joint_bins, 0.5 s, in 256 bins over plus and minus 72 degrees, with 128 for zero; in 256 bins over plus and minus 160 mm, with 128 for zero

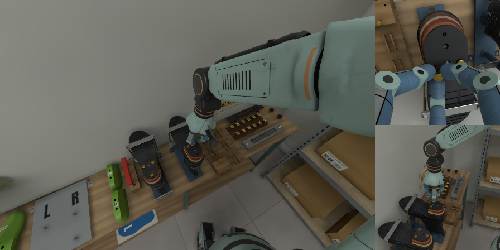R joints -31 6 114 3 53 -58, 326 228 1055, -5 10 -99, 5 99 9, 6, tips 0 -11 146, 10 6 147, -9 5 146. Torso joints 278. Base. Camera 46 221 1519, 59 9 -80, 14 -99 0

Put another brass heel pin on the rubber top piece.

128 128 128 128 128 128 18 128 121 130 136 134 132 122 131 131 128 128 128 128
